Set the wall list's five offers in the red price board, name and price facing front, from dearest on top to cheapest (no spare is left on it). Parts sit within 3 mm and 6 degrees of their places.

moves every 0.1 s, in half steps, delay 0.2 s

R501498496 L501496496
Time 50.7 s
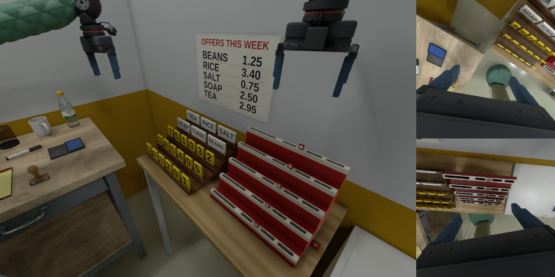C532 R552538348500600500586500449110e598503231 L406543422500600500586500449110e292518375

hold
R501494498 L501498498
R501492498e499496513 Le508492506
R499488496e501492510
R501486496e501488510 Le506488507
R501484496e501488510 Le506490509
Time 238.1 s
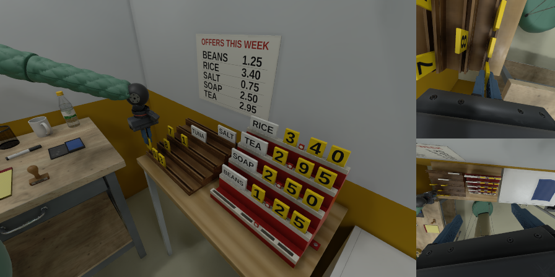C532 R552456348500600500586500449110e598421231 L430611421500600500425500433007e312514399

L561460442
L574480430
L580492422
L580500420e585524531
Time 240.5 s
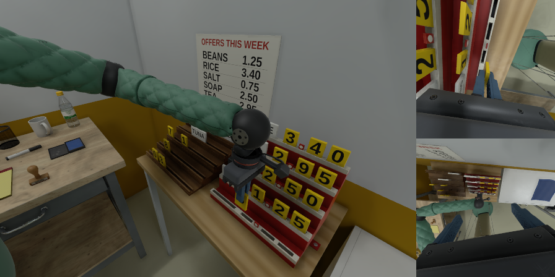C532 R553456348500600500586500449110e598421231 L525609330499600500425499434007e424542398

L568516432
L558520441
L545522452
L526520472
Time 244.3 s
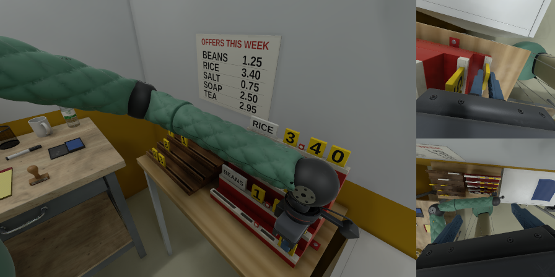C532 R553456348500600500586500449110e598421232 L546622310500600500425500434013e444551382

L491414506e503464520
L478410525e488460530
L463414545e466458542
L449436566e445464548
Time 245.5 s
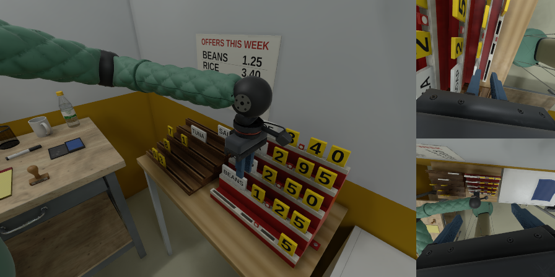C532 R553456348500600500586500449110e598421231 L519594348500600500425500434022e408532407

L432500591
L433500589
L431502589
L433502589
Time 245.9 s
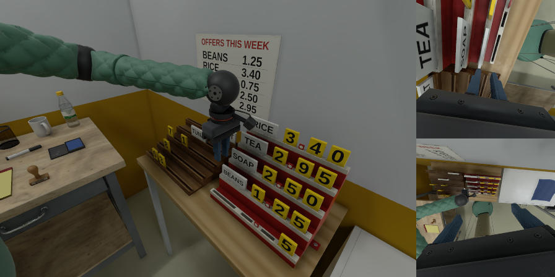C532 R553456348500600500586500449110e598421231 L504594368500600500425500434022e387528412

L434500591e421480505
L434500591500500500500e424480502
L430502594e425480500
L429504590
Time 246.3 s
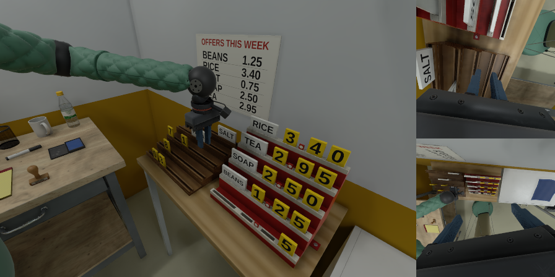C532 R553456348500600500586500449110e598421231 L491595387500600500425500434022e368523413

L431504589
L432506591
L433506589
L433506589e452486492
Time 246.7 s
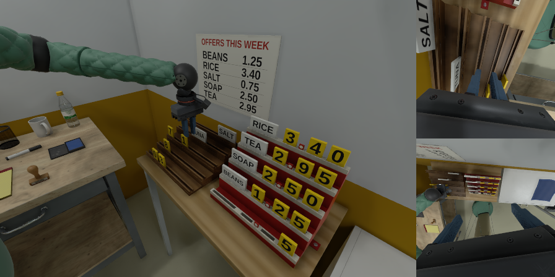C532 R553456348500600500586500449110e598421231 L476597407500600500425500434022e351520412

L432508591e459486493
L434510586e462492492
L434512586e469498492
L444514575e479502493
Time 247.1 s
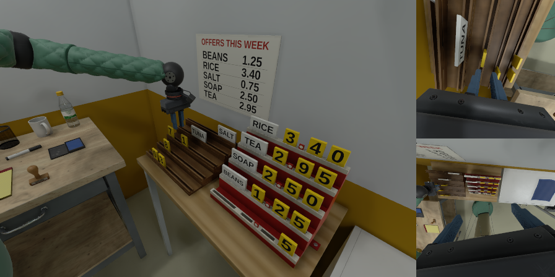C532 R553456348500600500586500449110e598421231 L462599427500600500425500434022e339517410

L456516560e493508496
L472516535e504510499
L485514514e509506502
L497508503e516506504
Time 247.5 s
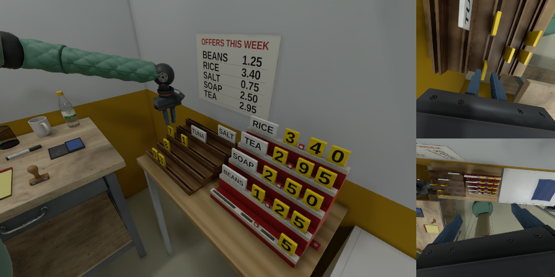C532 R552456348500600500586500449110e598421231 L453603440500600500425500434022e333517408

Le513508503
L501498498
L499496498
hold
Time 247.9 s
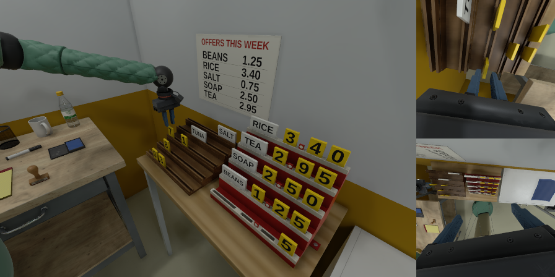C532 R552456348500600500586500449110e598421231 L452604441500600500425500434022e333517408

hold
hold
hold
L503496495
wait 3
L499508498
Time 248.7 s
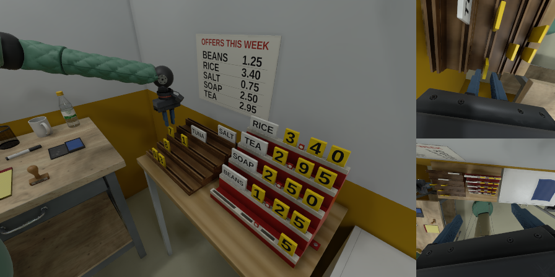C532 R552456348500600500586500449110e598421231 L452604441500600500425500434022e334517408

L499520498
L499530498
L498534499
L498530499
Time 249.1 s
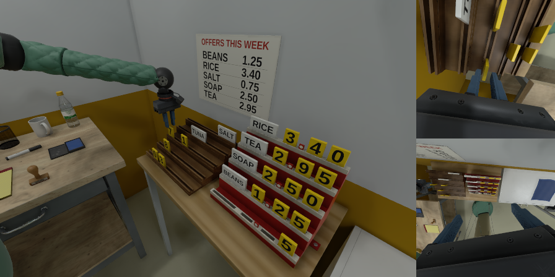C532 R552456348500600500586500449110e598421231 L453608441500600500425500434022e334519408

L499520498
hold
L499500498
L499498498500500500478
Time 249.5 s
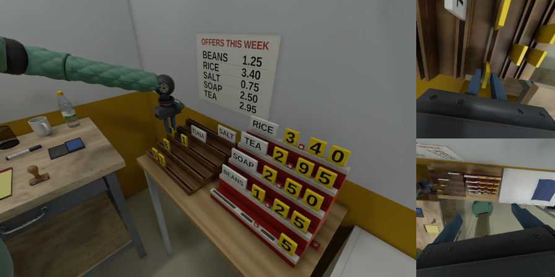C532 R552456348500600500586500449110e598421231 L452614441500600500425500434022e335521407

hold
hold
L499496498
hold
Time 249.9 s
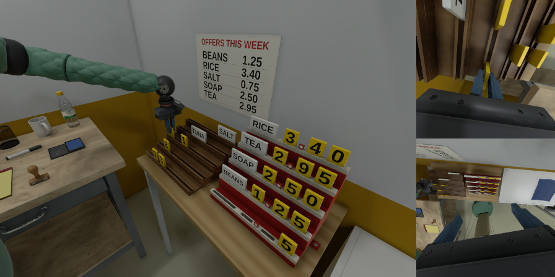C532 R552456348500600500586500449110e598421231 L452614441500600500425500434007e335522407

hold
L499482496
L499462496
L504442491e508480508
L512430482e511476509
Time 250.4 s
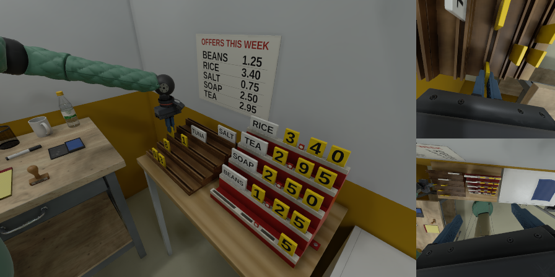C532 R552456348500600500586500449110e598421231 L452611441500600500425500434007e334520408

L528432459e522484511
L546444434e539492514
L557462414
L562476408
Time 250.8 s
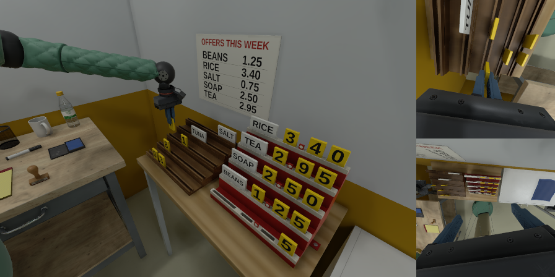C532 R552456348500600500586500449110e598421231 L458597433500600500425500434007e336515409

L567488405
L565496405
L565500404e576520512
L565502404e580518511
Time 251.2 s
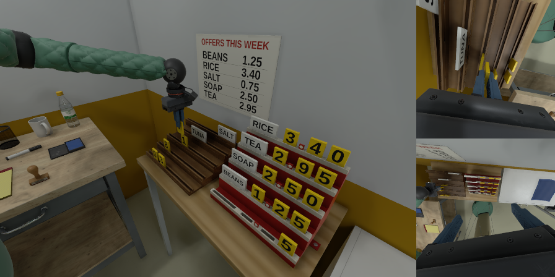C532 R553456348500600500586500449110e598421231 L472595413500600500425500434007e347518412

L565504404e583522508
L565504404
L565506404
L565506404
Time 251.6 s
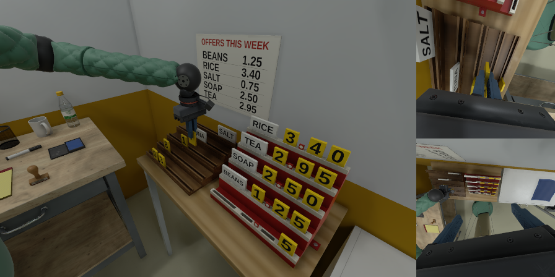C532 R553456348500600500586500449110e598421231 L486596393500600500425500434007e363522413

L563506406
L563506406e595524493
L563506404
L560504409
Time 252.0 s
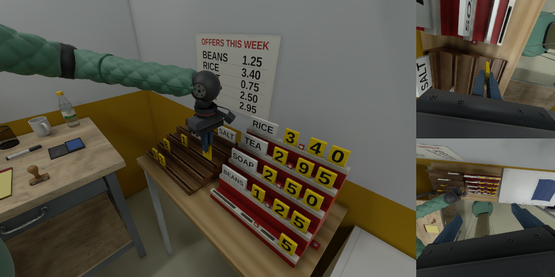C532 R553456348500600500586500449110e598421231 L501598372500600500425500434007e382528412

L563504404
L563504406
L563504404
L562504407e599522467
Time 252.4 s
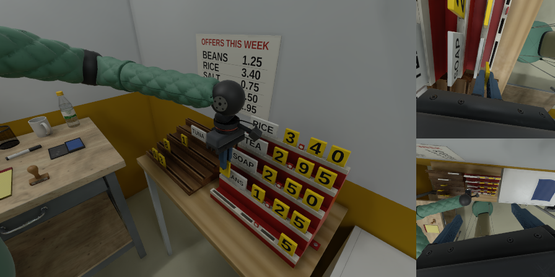C532 R553456347500600500586500449110e598421231 L514599352500600500425500434007e402534408

L562508407e598520463
L562512408
L557528414
L551542422
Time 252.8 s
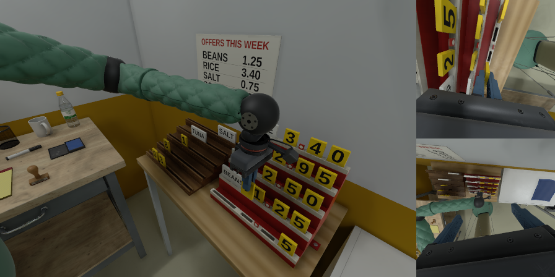C532 R553456347500600500586500449110e598421231 L528602332500600500425500434007e423538400

L536554442
L519558464
L506546484
L499528496
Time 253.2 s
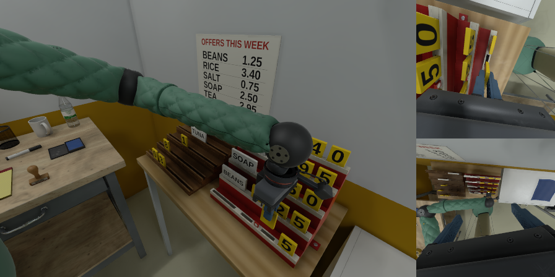C532 R553456347500600500586500449110e598421232 L537613320500600500425500434007e434546391

L498510501
hold
L498498499
L498498499
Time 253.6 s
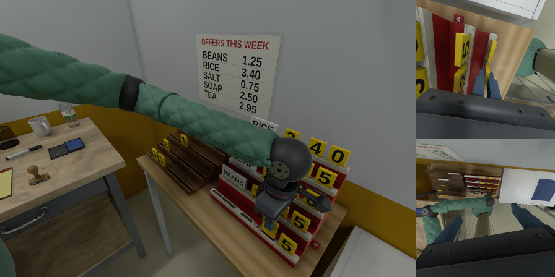C532 R553456348500600500586500449110e598421232 L537617319500600500425500434007e434549390

hold
hold
hold
hold
L496498501
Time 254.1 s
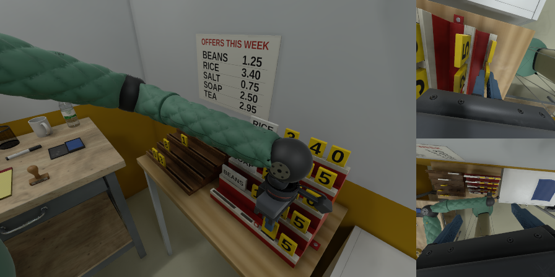C532 R553456347500600500586500449110e598421232 L538617319500600500425500434007e434549390

L494498502
hold
hold
hold
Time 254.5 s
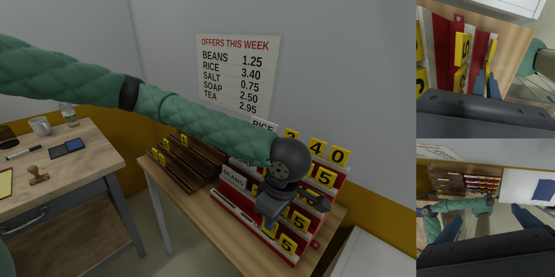C532 R553456348500600500586500449110e598421232 L537617319500600500425500434007e434549390

L498500499
L498504499
L498508499
L498512499
L498516499
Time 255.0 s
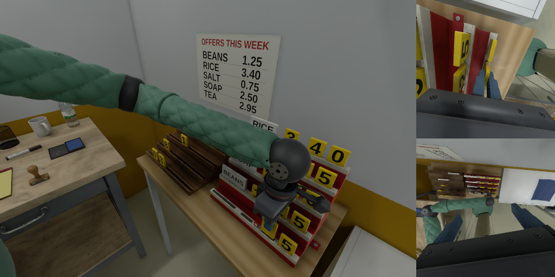C532 R553456348500600500586500449110e598421232 L537618319500600500425500434007e433549390

L498516499
L496510499
L496502499
L498500501
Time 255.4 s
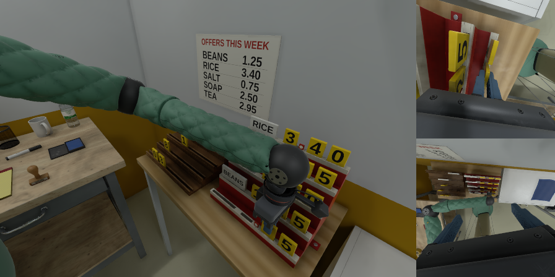C532 R553456348500600500586500449110e598421232 L537622319500600500425500434007e433551389

hold
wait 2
L498498499500500500510
L498498499500500500506
hold
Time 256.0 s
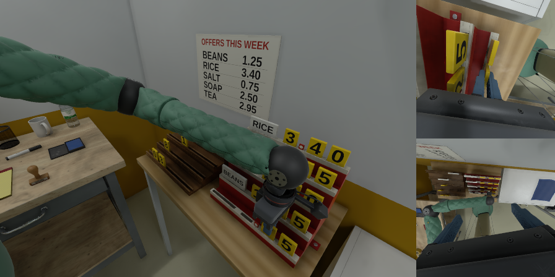C532 R553456348500600500586500449110e598421232 L537622319500600500425500434007e433551389

hold
hold
hold
hold
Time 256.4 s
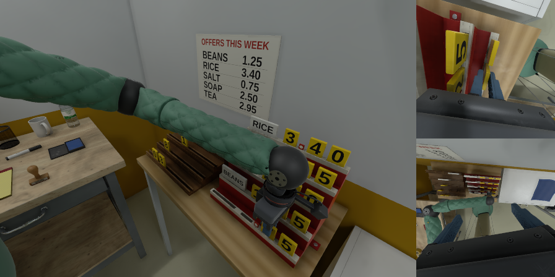C532 R553456348500600500586500449110e598421232 L537623319500600500425500434013e433551389

hold
L496484501500500500509
L496468501e508482506
L498452499
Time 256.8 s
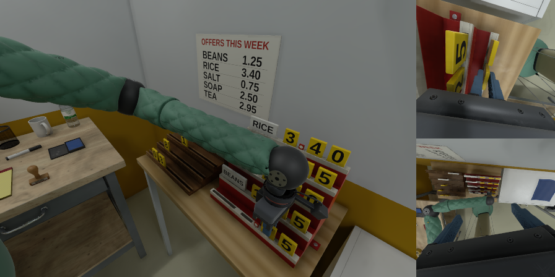C532 R553456348500600500586500449110e598421232 L537622319500600500425500434013e433551389

L494442502
L478446518
L458458534
L438472554
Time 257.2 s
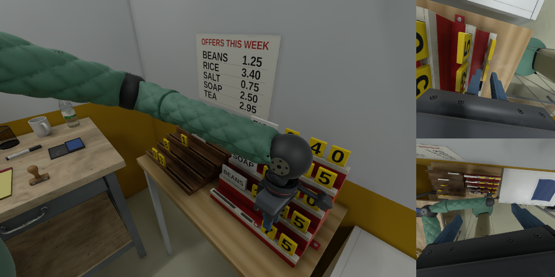C532 R553456348500600500586500449110e598421232 L537612320500600500425500434022e432545393

L423478569
L417486575e408478544
L416492573e407478538
L416496573e403480533
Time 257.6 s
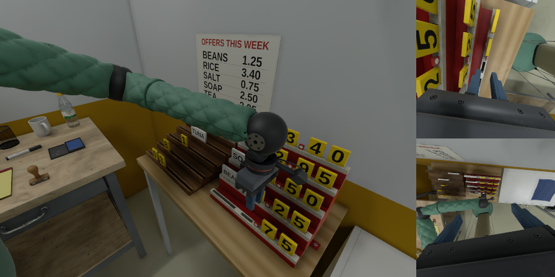C532 R553456348500600500586500449110e598421232 L523607333500600500425500434022e415541402

L416498573e402480529
L418500572
L415500575
L417500575
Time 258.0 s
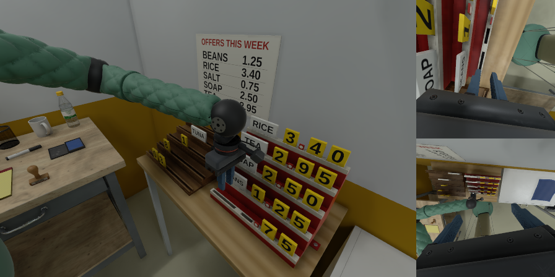C532 R553456347500600500586500449110e598421231 L506606349500600500425500434022e393536409

L415500575
L416500573
L415500575e402472504
L419500574e409470500
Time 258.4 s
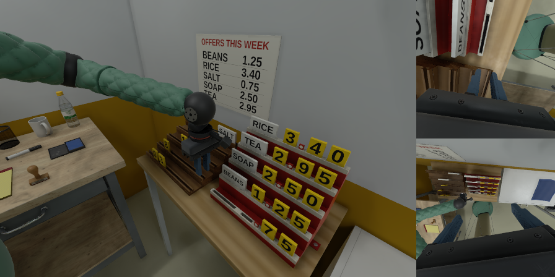C532 R553456348500600500586500449110e598421231 L488607365500600500425500434022e369532411

L417502575e407474494
L416504573e410478489
L415504575e411476487
L415504575e417474485
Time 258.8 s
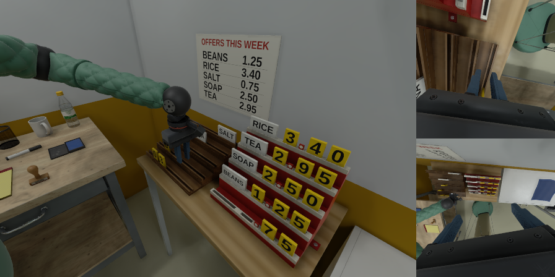C532 R553456348500600500586500449110e598421231 L471608381500600500425500434022e348525410

L417506575
L419510574
L423512569
L433514560
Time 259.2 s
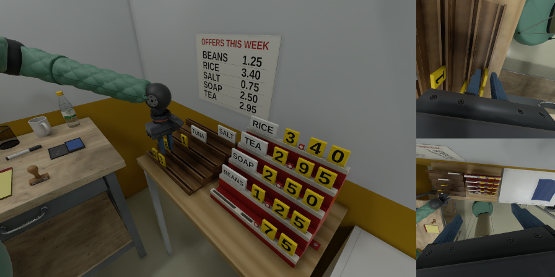C532 R553456348500600500586500449110e598421231 L453609398500600500425500434022e330520406

L446518546
L466518528
L485514512
L497506503
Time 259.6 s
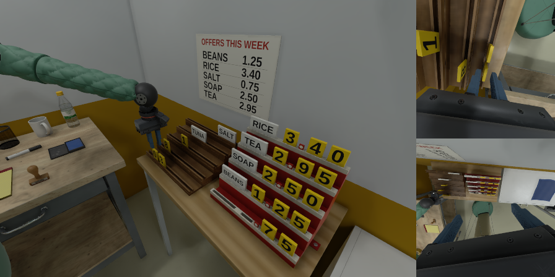C532 R552456348500600500586500449110e598421231 L440613410500600500425500434022e320519402

L499502498
hold
hold
hold
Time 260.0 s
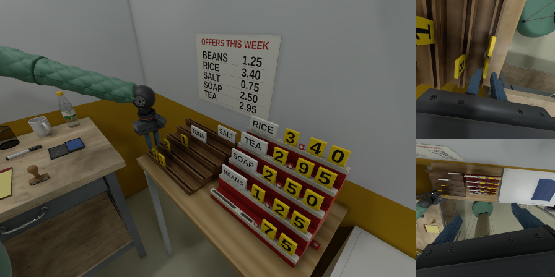C532 R552456348500600500586500449110e598421231 L439615411500600500425500434022e319519402

hold
Le512498507
L503496495
hold
hold
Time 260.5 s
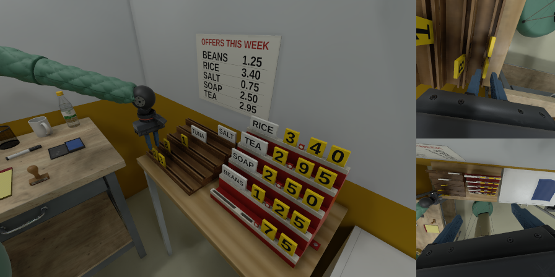C532 R552456348500600500586500449110e598422231 L439615411500600500425500434022e320518402

L499498498
hold
L499498498
L499508498
L499518498
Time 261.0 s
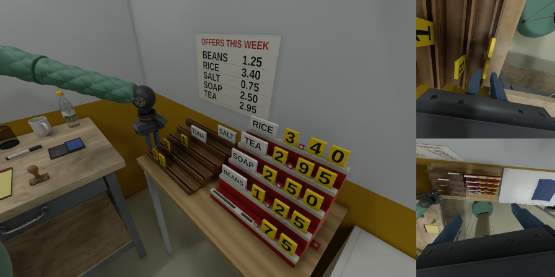C532 R552456348500600500586500449110e598422231 L439615411500600500425500434022e320518402

L501530496
L501534498
L499530498
L498522499
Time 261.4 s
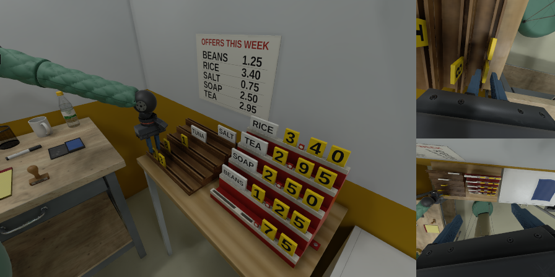C532 R552456348500600500586500449110e598422231 L439622410500600500425500434022e321521402

hold
L499500498
L499496498502500499478
hold
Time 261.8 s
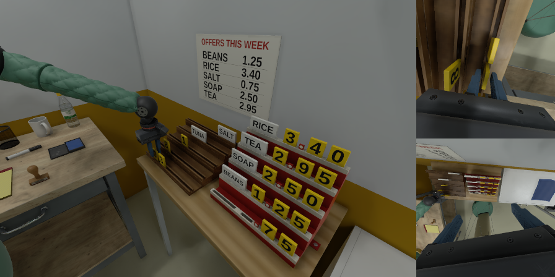C532 R552456348500600500586500449110e598421231 L439625411500600500425500434022e322523402

hold
hold
hold
hold
L501484498
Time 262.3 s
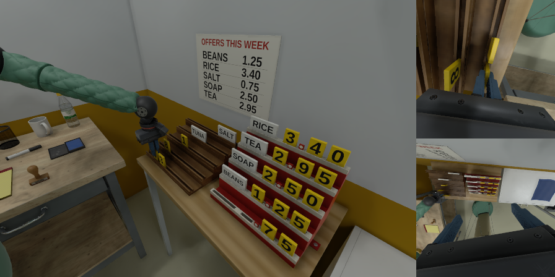C532 R552456348500600500586500449110e598422231 L439625411500600500425500434007e322523402

L501466498
L501436496
L502414493e498466507
L516406483e508464512
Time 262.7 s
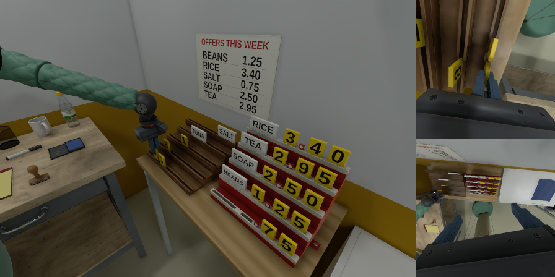C532 R552456348500600500586500449110e598422231 L439618411500600501425500434007e320520402

L529416471
L548436456
L563464443498500501500
L577486431
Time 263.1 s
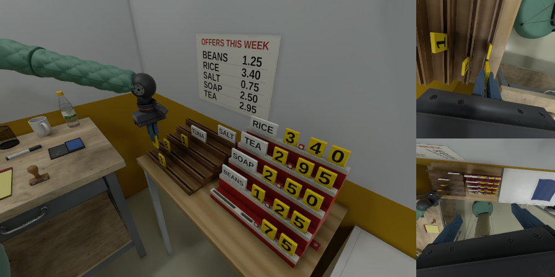C532 R552456348500600500586500449110e598421231 L445601405500600501425500434007e323515404

L579502427e590528527
L579510425e594530524
L581510424e599532521
L581508424e604536515
